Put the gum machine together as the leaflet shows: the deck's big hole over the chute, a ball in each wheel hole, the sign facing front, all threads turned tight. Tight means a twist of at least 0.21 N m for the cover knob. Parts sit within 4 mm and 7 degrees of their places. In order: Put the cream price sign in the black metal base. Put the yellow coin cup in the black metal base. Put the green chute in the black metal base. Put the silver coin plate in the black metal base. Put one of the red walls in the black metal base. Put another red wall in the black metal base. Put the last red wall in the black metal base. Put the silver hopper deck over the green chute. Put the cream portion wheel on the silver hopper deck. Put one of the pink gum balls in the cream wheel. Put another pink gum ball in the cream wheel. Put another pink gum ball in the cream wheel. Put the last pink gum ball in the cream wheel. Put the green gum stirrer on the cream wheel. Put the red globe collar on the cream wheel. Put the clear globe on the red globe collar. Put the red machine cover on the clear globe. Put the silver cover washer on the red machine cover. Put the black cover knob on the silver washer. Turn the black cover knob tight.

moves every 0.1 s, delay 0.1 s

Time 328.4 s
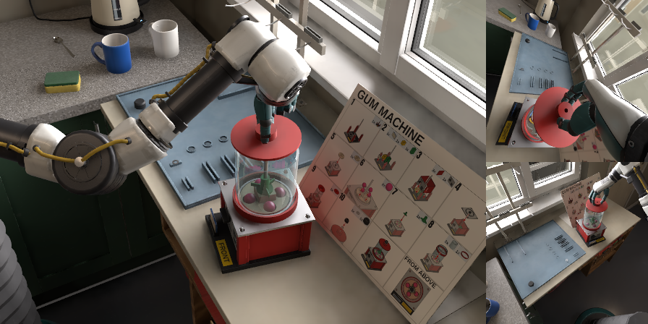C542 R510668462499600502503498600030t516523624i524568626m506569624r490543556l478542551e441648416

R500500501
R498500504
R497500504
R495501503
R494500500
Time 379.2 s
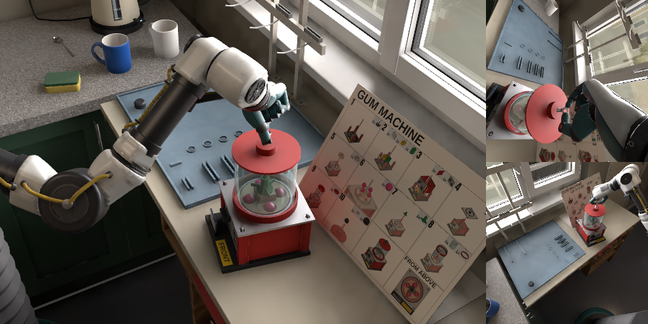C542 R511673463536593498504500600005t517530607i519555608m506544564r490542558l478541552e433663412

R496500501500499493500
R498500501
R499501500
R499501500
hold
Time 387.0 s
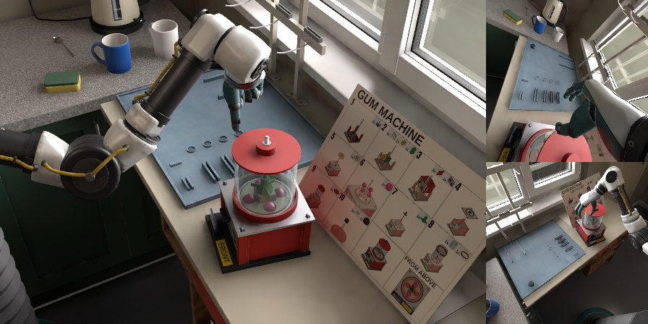C542 R494676485500600500497500600053t515515624i524582626m506583625r490540566l478539559e434667434

R465521551501496500500t500499500i500499500m500499500
R465521550501496500500t500505499i500498499m500498499r500500499l501500499
R465521550500496500500t500501500i500499500m500498500r500500501l501500500
R465521550500496500500t500503500i500497500r500500499
R465522551500496500500t500499500i500499500r500500501
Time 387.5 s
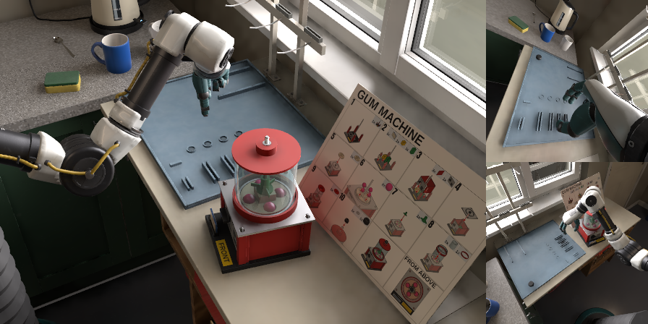C542 R477688511499600500491500600043t515518624i524577625m506577625r490540565l479539559e424679451

R464523551500496500500
R465521550500496499500i500501500
R464522550500495499500
R464522549501495499500
R463523549501496500500
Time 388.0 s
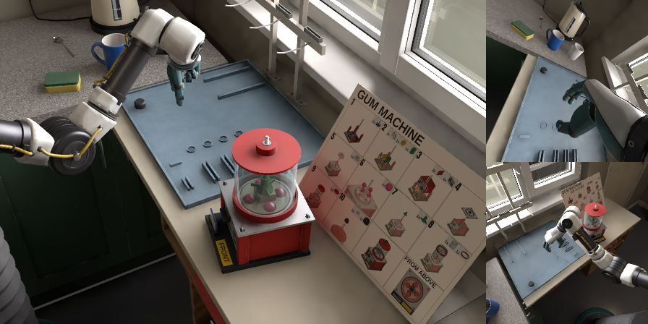C542 R460700537500600500483500599044t515517624i524576625m506576625r490540566l479539559e409685472

R464523548500496500500
R464523548500496500500
R463524548500496499500
R463524546501497499500
R464524541501497499500
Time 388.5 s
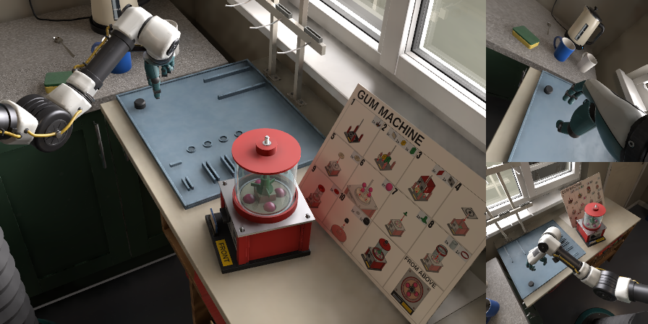C542 R442713562499600500476500597044t515517624i524576625m506576625r490540566l479539559e394683487

R468523534
R476522523500498500500
R485520511
R494513503
R497505501
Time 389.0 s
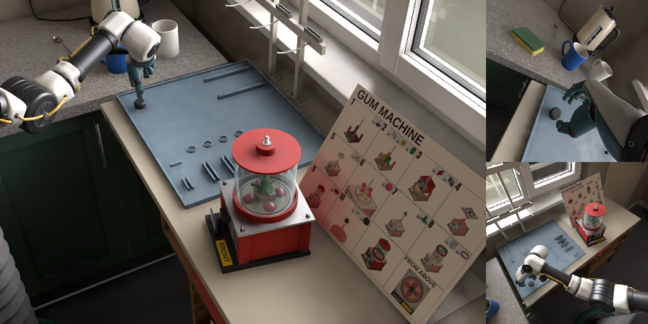C542 R428726577499600499472500596044t515517624i524576625m506576625r490540566l479539559e387679495

R498499500
hold
hold
hold
R499499500
hold
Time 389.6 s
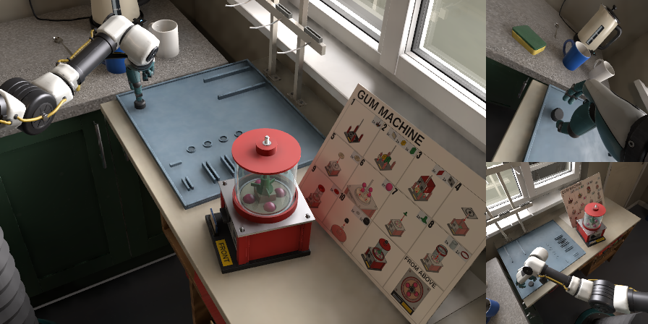C542 R428727577499600500472500596044t515517624i524576625m506576625r490540566l479539559e386679494

hold
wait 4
R500499500
hold
hold
hold
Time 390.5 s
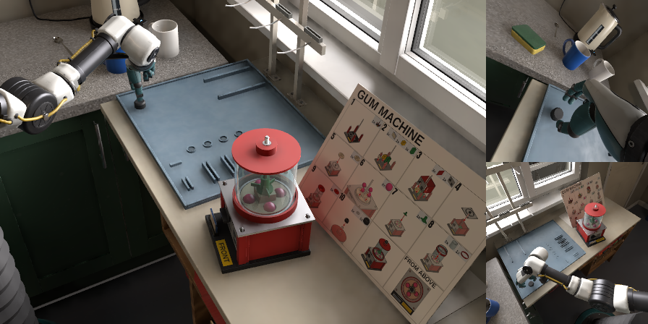C542 R428727577499600500472500596044t515517624i524576625m506576625r490540566l479539559e387679495

R499508499500500499500
R500517498
R500521498
R499517499
R499510500
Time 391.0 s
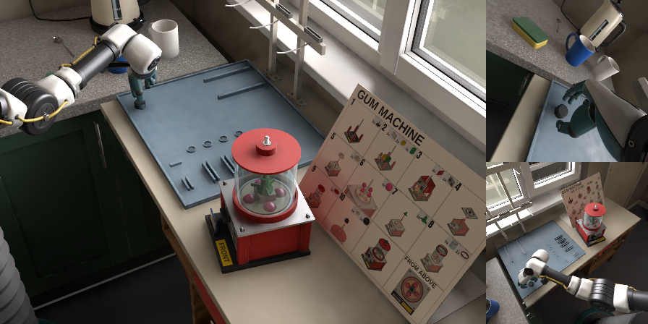C542 R429734577500600500472500596044t515517624i524576625m506576625r490540566l479539559e387679494

hold
hold
hold
Rt500505500i500495500m500495500
hold
Ri500495500m500495500
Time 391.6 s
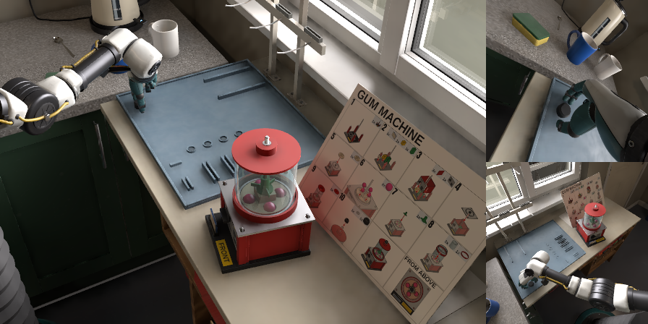C542 R429736577500600500472500596037t515521624i524573625m506573625r490540566l479539559e388679494

Rt500503500i500495500m500495500
Rt500503500i500495500m500495500
Rt500503500i500495500m500495500
Rt500503500i500495500m500495500
Rt500504500i500495500m500495500
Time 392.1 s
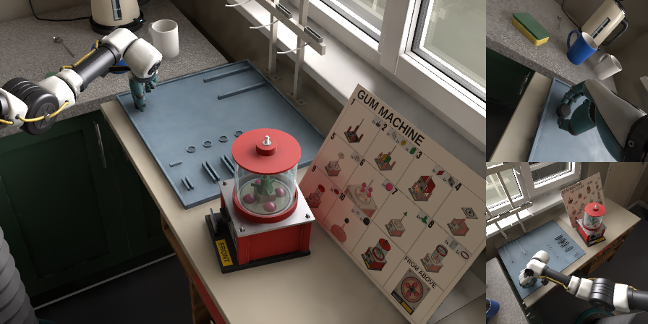C542 R429736577500600500472500596028t515524624i524567626m506566625r490540566l479539559e388679494

Rt500499500i499500500m500495500
Rt500503499i499498499m500498499
Rt501510498i499494498m500496498r500500498l500500499
Rt501518496i499491498m500494497r500500497l500500497
Rt501514497i500493498m500495498
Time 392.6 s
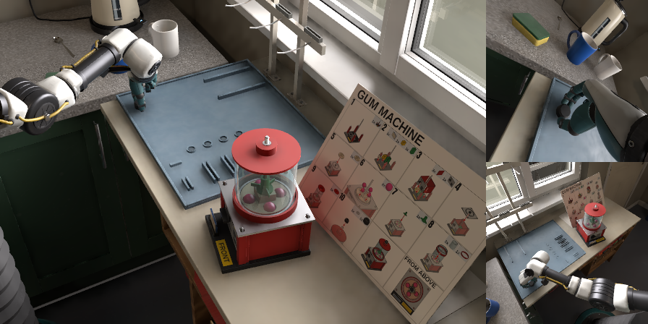C542 R429736577500600500472500596024t515525624i523565625m506563625r490540565l479539559e388679494

Ri499493498m500494498r500500497
Rt502513497i499492498r500500497l501501498
Rt502514497l501501498
Rr500500497l501501498
R498496500t502515496l500500498
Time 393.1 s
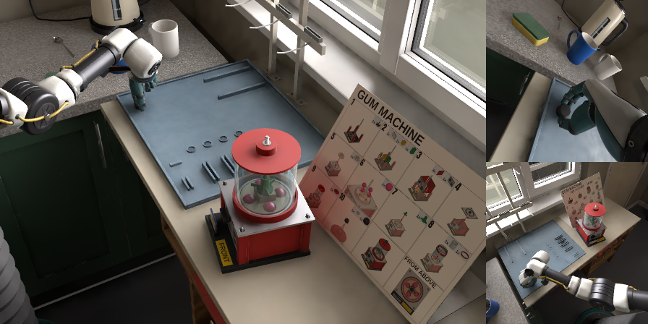C542 R429736577500600500472500596023t515526624i524564626m507563625r490540561l479540555e388679494

R499488499i499491497m499494497r500500497l500500498
R500478498m499493497l500500498
R506467494501501500500t502515496r500501498l500501498
R512459490500502500500t502516496
R520452484500503500500t502517495i498490497r499501499
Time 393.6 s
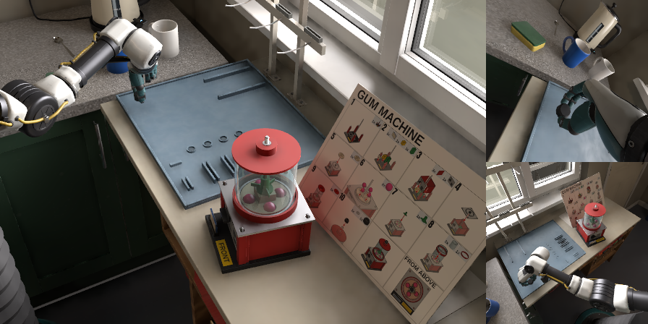C542 R430727575500600501473499596023t515526624i524564625m506562625r490541558l479541552e387680494

R525447480500504500500t502518495m500493497r499501499l500501499
R529446476500505500500
R531447474499505500500i498489497r500501499
R532449473499505500500
R533449472500505500500
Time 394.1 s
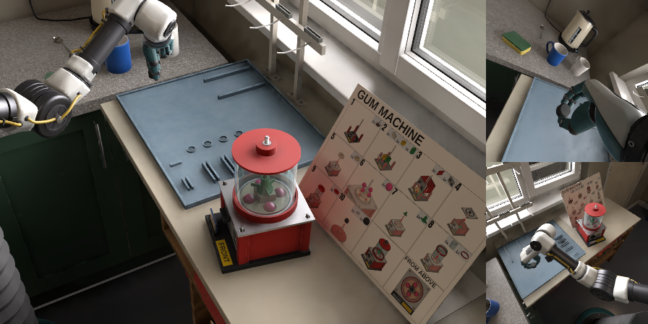C542 R445701564501600500480500598022t515526624i524565625m506562625r490542556l478542551e396678491

R533450471500506500500
R533451470500506500500
R533452469500505500500
R534453469500504500500
R531457470499504501500
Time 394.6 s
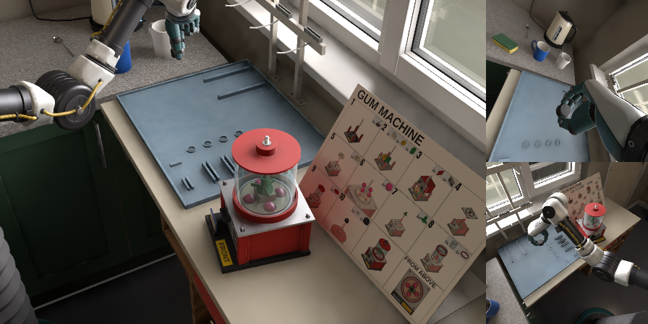C542 R462677549501600501490499599022t515526624i524565626m506562625r490542556l478542551e410668485

R528463472499504500500
R523474476500503500500
R517484480
R509492488
hold
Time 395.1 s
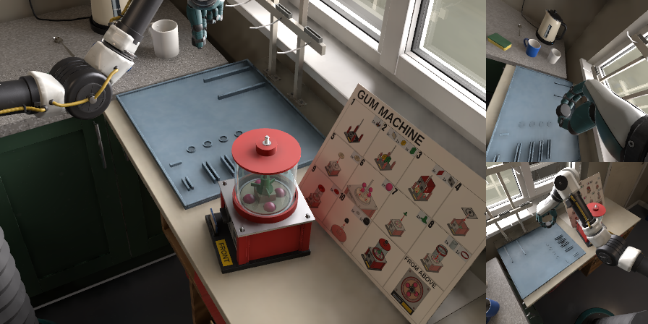C542 R475664537500600501495499600022t515526624i524565626m506562625r490542556l478542551e421657479

hold
hold
hold
R498498499
B499497499
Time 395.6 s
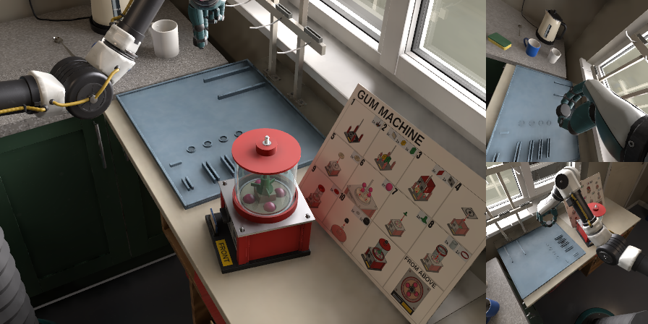C542 R476664537500600501494500600022t515526624i524565626m506562625r490542556l478542551e422657478

B497491498
B495484497
Rt503518495i498488496m500494498r500501500 B493478496
B491473494
B489468493
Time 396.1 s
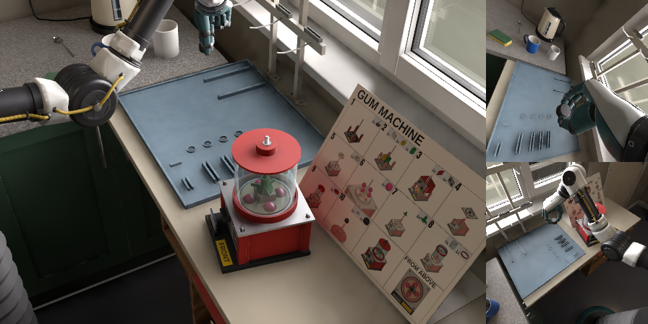C542 R480664528500600500496500600022t515526624i524565625m506563625r490542556l478542551e426657471

B488463493
B487460493
B486457491
B486456491
B486455491
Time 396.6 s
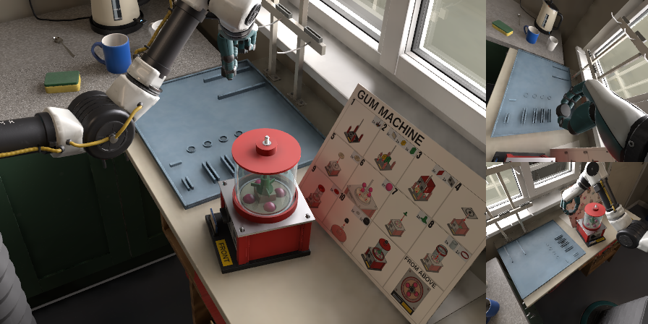C542 R494664504500600500499500600022t515526624i524564625m506562625r490543556l478542551e436657450

B485455491
B485456491
B486458492
B488461492
B489465493
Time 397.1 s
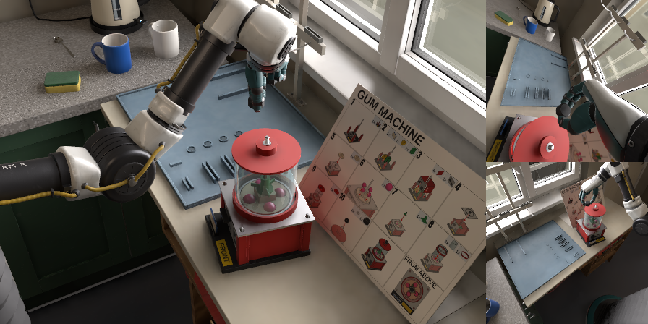C542 R507664477500600501502499600022t515526624i524564625m506562625r490543556l478542551e448657425

B490470494
B492475495
B494482496
B496488497
B498494499
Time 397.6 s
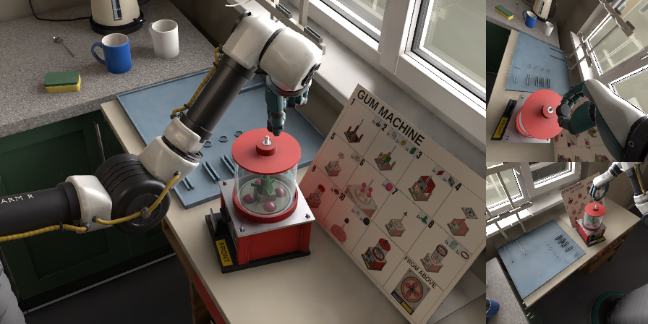C542 R515664461500600501504499600022t515526624i524564625m506562625r490543556l478542551e455657409

hold
hold
hold
hold
hold
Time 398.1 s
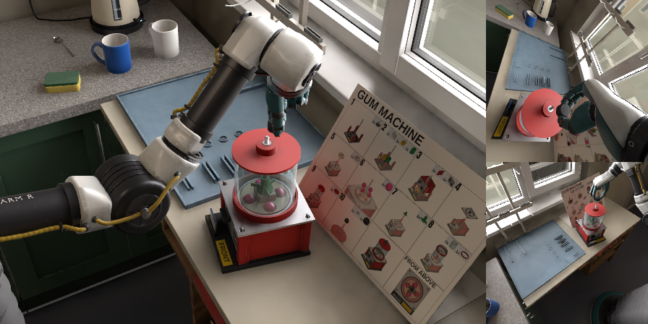C542 R515664461500600500504500600022t515526624i524564625m506562625r490543556l478542551e456657407

hold
hold
hold
hold
R498498500
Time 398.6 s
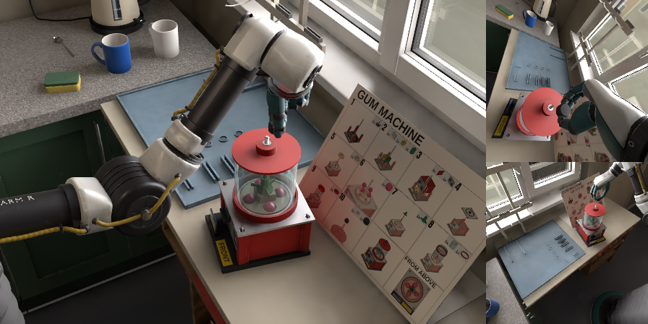C542 R515664460500600500504500600022t515526624i524564625m506562625r490543556l478542551e456657407

hold
hold
hold
R497499500
R492502504500500501500
R487505507
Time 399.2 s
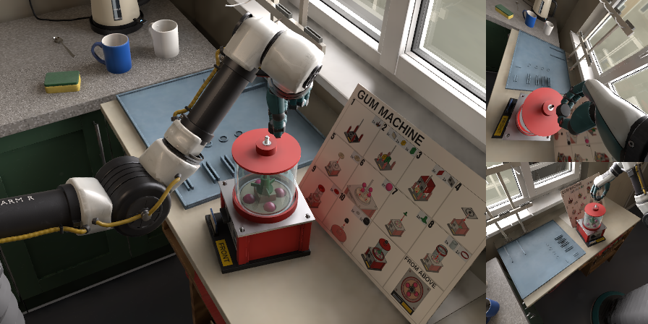C542 R515664460500600501504499600022t515526624i524564625m506562625r490543556l478542551e456657407

R487507507500499502500
R491507505
R495506502
R497503501
R498503500
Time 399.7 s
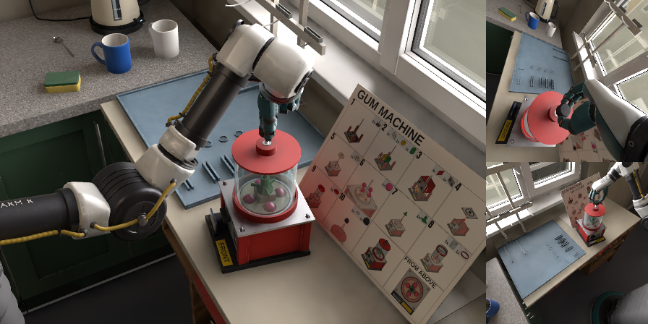C542 R511668463498600500503500600022t515526624i524564625m506562625r490543556l478542551e454661408

R498504500
R498503500
hold
hold
Ri497487496m501495498
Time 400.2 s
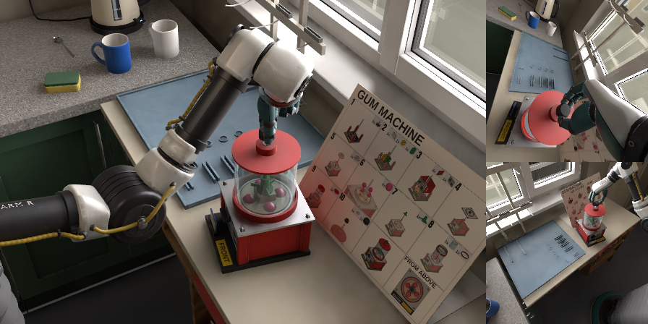C542 R511670463498600501503499600022t515526624i524565625m506562625r490543556l478542551e454662408

hold
hold
R498500500
R498501500
R498502500
R498502500
